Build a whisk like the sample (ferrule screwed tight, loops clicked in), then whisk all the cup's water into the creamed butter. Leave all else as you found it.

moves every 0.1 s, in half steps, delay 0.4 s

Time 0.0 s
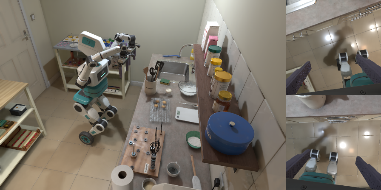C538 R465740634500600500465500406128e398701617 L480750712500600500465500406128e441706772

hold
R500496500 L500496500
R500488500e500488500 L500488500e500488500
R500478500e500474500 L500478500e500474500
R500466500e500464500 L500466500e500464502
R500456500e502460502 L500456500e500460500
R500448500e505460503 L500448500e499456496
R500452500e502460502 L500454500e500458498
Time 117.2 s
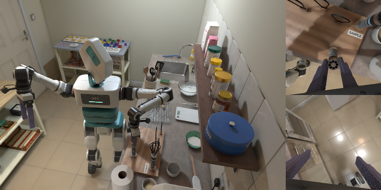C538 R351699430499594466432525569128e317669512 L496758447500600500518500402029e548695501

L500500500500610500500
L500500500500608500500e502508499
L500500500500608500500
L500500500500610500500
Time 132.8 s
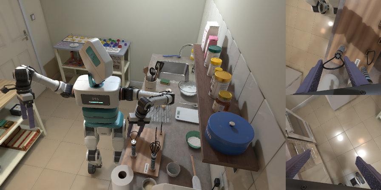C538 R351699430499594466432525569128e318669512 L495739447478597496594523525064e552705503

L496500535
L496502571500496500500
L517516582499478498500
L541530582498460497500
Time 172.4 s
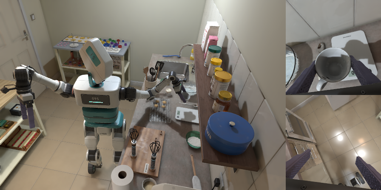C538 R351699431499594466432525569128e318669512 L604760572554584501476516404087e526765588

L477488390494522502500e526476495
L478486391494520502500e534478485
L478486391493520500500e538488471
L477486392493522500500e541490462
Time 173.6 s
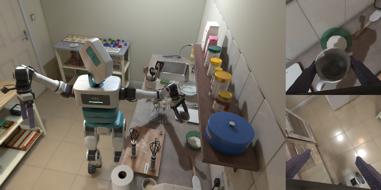C538 R351699430499594466432525569128e318669512 L589754501544583464434503425087e545755574

L472500393494520499500
L472500396494520499500
L472502396494522499500
L472508396493522498500
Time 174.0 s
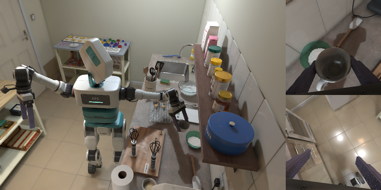C538 R351699430499594466432525569128e318669512 L583753477538581455423501436087e553750564

L470516397493520498500
L470524400493520498500
L471536404494520499500
L470550410494520499500
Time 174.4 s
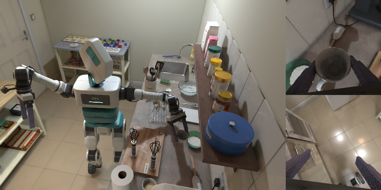C538 R351699430499594466432525569128e318669512 L577754454531579447414499449087e558743553

L471564422493520498500
L474576435495520496500
L476586451496520498500
L477590462496520498500
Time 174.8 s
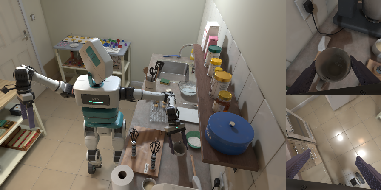C538 R351699430499594466432525569128e318669512 L570761432523577440407499462087e561736543

L485580476496516498500
L493562490497510500500e498504494
L496534498
L500510500
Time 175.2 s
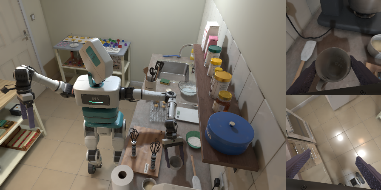C538 R351699430499594466432525569128e318669512 L564779418515575435403499477087e562730537

hold
hold
L500500500499500498521
hold
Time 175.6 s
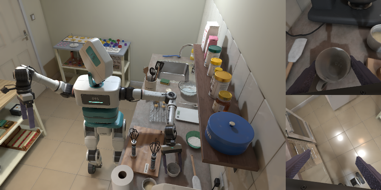C538 R351699430499594466432525569128e318669512 L562790416511574433401499483087e562730535

hold
hold
hold
hold
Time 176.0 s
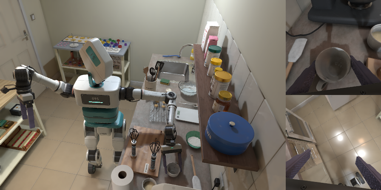C538 R351699430499594466432525569128e318669512 L562790416512573433401500483088e562730535

L496470518
L492438539
L480424553
L466426558500502500500
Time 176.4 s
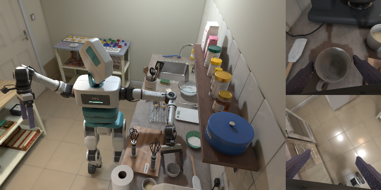C538 R351699430499594466432525569128e318669512 L562790416512573433401500483108e562730535

L446440558498508501500
L426456558492518503500e480544547
L410464557485534506500e470556560
L401470554479548508500e460564567
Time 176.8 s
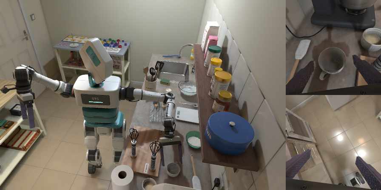C538 R351699431499594466432525569128e318669512 L559777425512573432401500483108e561738543

L397472550474554509500
L394472549473552508500
L394466549473550508500
L396462548474548509500
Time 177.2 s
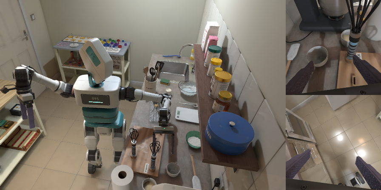C538 R351699431499594466432525569128e318669512 L542767437496567426400497502108e557749554

L400462540474544509500
L406466531476540508500e475530504
L423482508480532507500e490518493
L446500488485522506500
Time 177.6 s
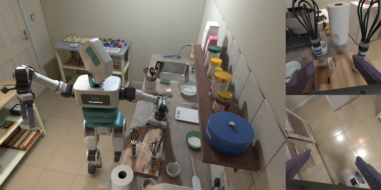C538 R351699431499594466432525569128e318669512 L520760448464551422408496539108e546762566

L472504486
L491502494498504501500
L500500500
hold
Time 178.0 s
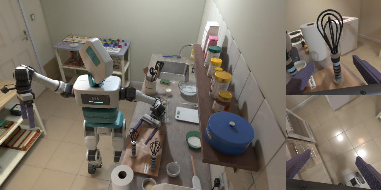C538 R351699431499594466432525569128e318669512 L501755452442536427422500563108e541769567

L498502497500500500460
L482510479500500500460
L467518460500500500460
L468516461
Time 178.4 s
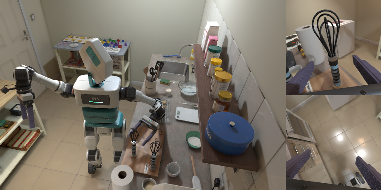C538 R351699431499594466432525569128e318669512 L499755451439533428424500565108e541770565

L478512474500498500467
L490506487
hold
hold
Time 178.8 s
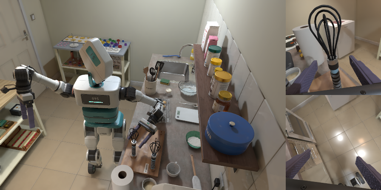C538 R351699430499594466432525569128e318669512 L494758445438533429424500565078e543769561

hold
hold
hold
L498500501500500500460
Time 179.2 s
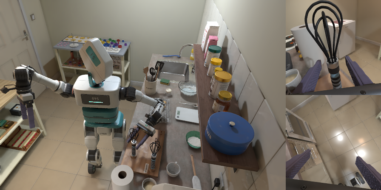C538 R351699430499594466432525569128e318669512 L492759443439533428424500565057e545768559

hold
L500500500
hold
hold
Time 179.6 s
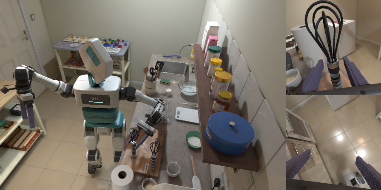C538 R351699430499594466432525569128e318669512 L492759443439533428424500565046e545768559

hold
L500476500
L506452501
L532448509504500492500
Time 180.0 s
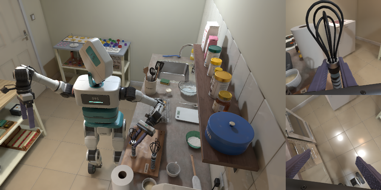C538 R351699430499594466432525569128e318669512 L492759443439533428424500565029e545768559

L563458518507498482500
L582468533509498476500
L592476546511498474500
L594486559512496473500e507482512
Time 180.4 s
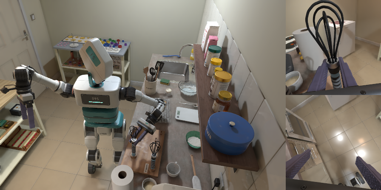C538 R351699430499594466432525569128e318669512 L493753443439534429424500565029e547766557

L592496569514496472500e503486520
L585506576514498472500
L580516580514500472500
L576522585514498472500
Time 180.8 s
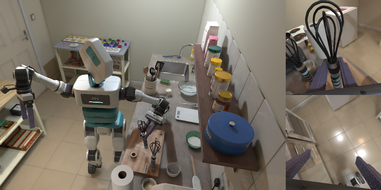C538 R351699430499594466432525569128e318669512 L512746452448550431423509564029e550761555

L572528589514498472500e484498545
L567532592515498474500e479490558
L565534594515498474500e474486565
L564534595517498472500e469486568
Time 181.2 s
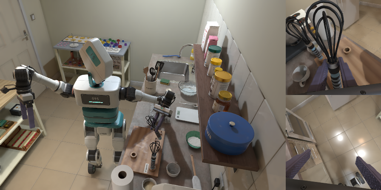C538 R351699430499594466432525569128e318669512 L530748468462566436425518564029e550760560

L562534596517500472500e468494557
L560532597517500472500e462492559
L562532599517498472500e455484566
L560528600518498474500e455490556
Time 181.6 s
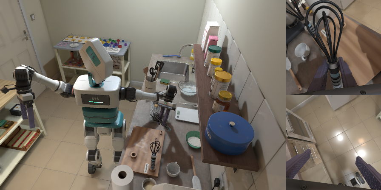C538 R351699430499594466432525569128e318669512 L545755488477579443429527565029e545759571

L558526601518498474500e457500542
L557526600518496474500
L554524602518496474500
L554520605519498476500
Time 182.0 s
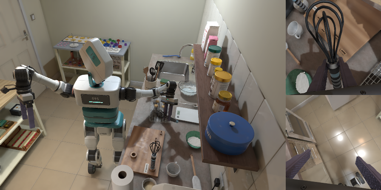C538 R351699430499594466432525569128e318669512 L558762510495588453434533568029e536757585

L554518605519498476500
L551518604521496474500
L549514606521496474500
L549510606522496476500
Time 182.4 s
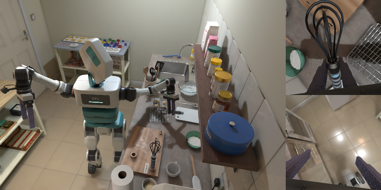C538 R351699430499594466432525569128e318669512 L570767532513593464439536571029e526758593

L549508606522496476500e456502518
L551504604522496476500e464510509
L552498603520494477500e470506507
L557492602522494476500e474498509
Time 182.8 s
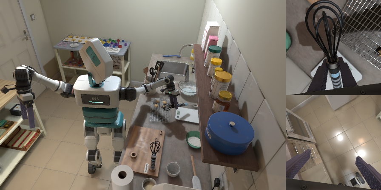C538 R351699430499594466432525569128e318669512 L581771555530593478444536575029e515758600

L560484603523496478500e490502503
L560478600523494478500e504508495
L564472595523494478500e514512489
L566464591526494478500e522508489
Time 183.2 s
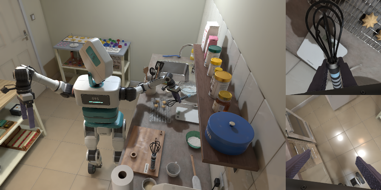C538 R351699430499594466431525569128e318669512 L593772578546589494447532579029e507758603

L568458587526494478500e527502490
L568450584524492479500e528490494
L570444580524492479500e529482496
L572444579526492478500e536490488
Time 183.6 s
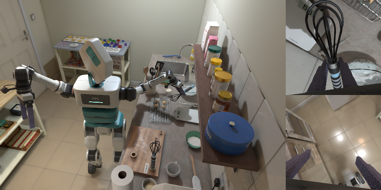C538 R351699430499594466432525569128e318669512 L606767600559580511449526582029e507759602

L570448580527492480500e538492487
L570456583527492480500e531486492
L569466586527492480500e525484494
L567484590527492480500e521490492
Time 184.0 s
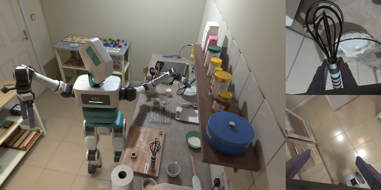C538 R351699431499594466431525569128e318669512 L620756619568567528448518583029e514757601

L563500590528492481500e522496489
L552520589527492482500e521506484
L542538576525492484500
L524558545516496488500
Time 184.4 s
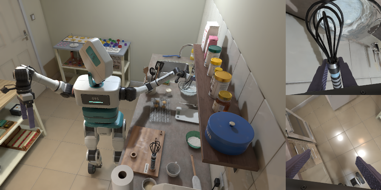C538 R351699431499594466431525569128e318669512 L635749638574551544445509583029e521754599

L512570509
L502564496
L501548494e501526484
L500528497
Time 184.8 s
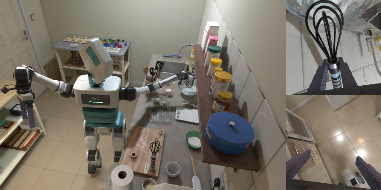C538 R351699431499594466431525569128e318669512 L645755657576533557440500580029e525754596

hold
hold
hold
hold
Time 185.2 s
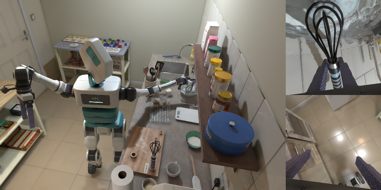C538 R351699431499594466432525569128e318669512 L645768657576531556440500580029e525760593

hold
L502496499
hold
hold
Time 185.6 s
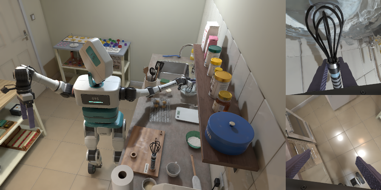C538 R351699431499594466432525569128e318669512 L646768657576532556441500580029e525761592

hold
hold
hold
hold
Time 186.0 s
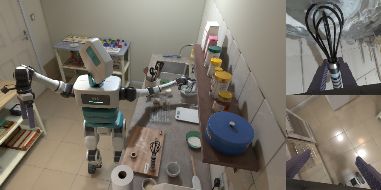C538 R351699431499594466432525569128e318669512 L646768656576532556441500580029e525760592

hold
hold
L495500484500492500500
L493502470500484500500
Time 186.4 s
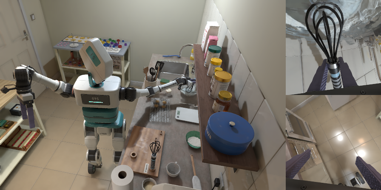C538 R351699431499594466432525569128e318669512 L646768656576531556441500580029e525760592

L514500475500480500500
L532500493500480500500
L536498521500482500500
L522498546500484500500
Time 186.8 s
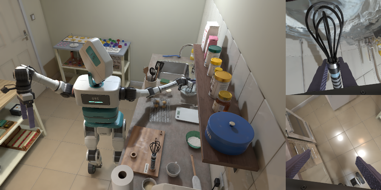C538 R351699431499594466432525569128e318669512 L645768654574532559437500578029e525762591

L505498556500490500500
L492498556
L476498551
L461498542
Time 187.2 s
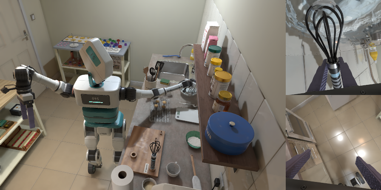C538 R352699430499594466431525569128e318669512 L651768656564532569427500568029e536758584

L449498526e454542522
L443498508e448556517
L445498486
L453500468
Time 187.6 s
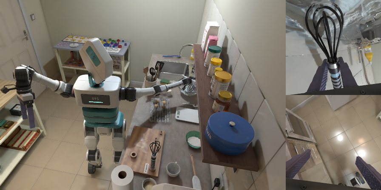C538 R351699431499594466432525569128e318669512 L648768667562533571425500566029e539750586

L470500453
L486500445
L506498445
L524498449e522510476
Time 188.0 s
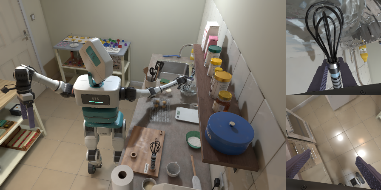C538 R351699431499594466432525569128e318669512 L636768667562532571425500566029e528761590

L544498459
L556500475
L562496499
L557498522
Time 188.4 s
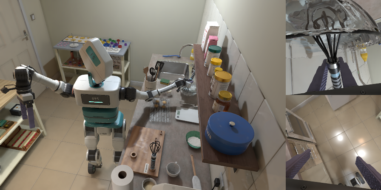C538 R351699431499594466432525569128e318669512 L635768656562532571425500566029e523768588

L542498543
L524498555
L498498561
L474498559
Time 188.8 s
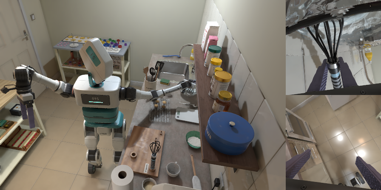C538 R351699430499594466431525569128e318669512 L647768653562533571425500566029e533763583

L455498546e468520524
L443496528e451546524
L438498501
L440498477
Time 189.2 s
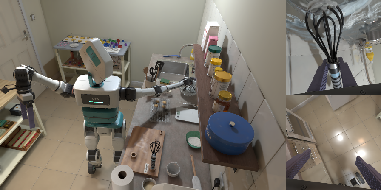C538 R351699430499594466432525569128e318669512 L650768664562533571425500566029e540751584

L456500455
L475500444
L502500439e499530476
L524498442
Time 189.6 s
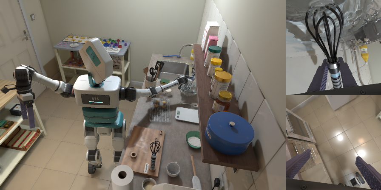C538 R351699431499594466432525569128e318669512 L638768668562532571425500566029e530759589

L551496454
L565498476
L568498507
L558498534
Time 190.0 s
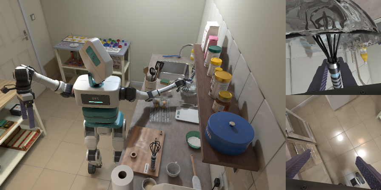C538 R351699431499594466432525569128e318669512 L635768656562532571425500566029e523769587

L535498556
L509498568
L476498565
L451496552e468522527
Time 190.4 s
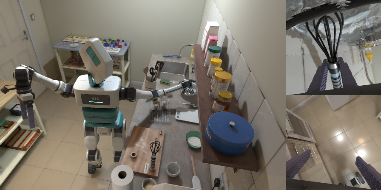C538 R351699430499594466431525569128e318669512 L648768654562533571425500566029e534762583

L435498526
L430498497
L442498466
L461500442
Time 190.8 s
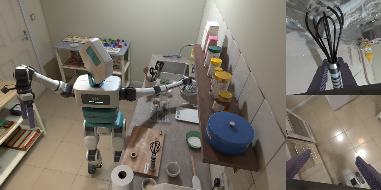C538 R351699431499594466432525569128e318669512 L648768667562533571425500566029e539751585

L491500432e489540476
L522500433
L556498451
L576498478
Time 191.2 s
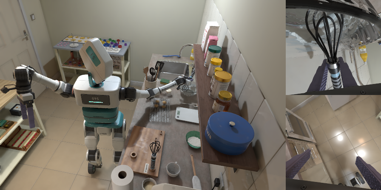C538 R351699431499594466432525569128e318669512 L634768664563532571425500566029e526764589

L572498516
L556498545
L522498566
L489496576
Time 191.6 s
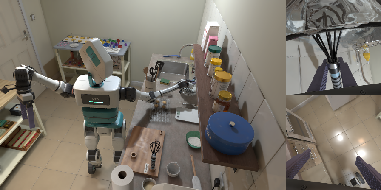C538 R351699430499594466432525569128e318669512 L642768652562532571425500566029e528768584

L452496563e470510527
L426498535
L422500493
L437498452
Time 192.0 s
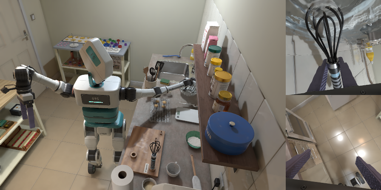C538 R351699430499594466431525569128e318669512 L651769662562533571425500566029e540753583

L472498429
L507500422e502534469
L516498445
L510498477
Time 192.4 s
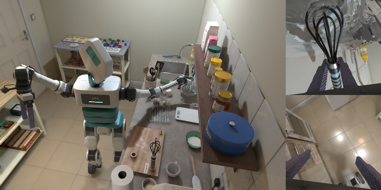C538 R351699431499594466432525569128e318669512 L636768666563532571425500566029e529761589

hold
hold
hold
L544498495
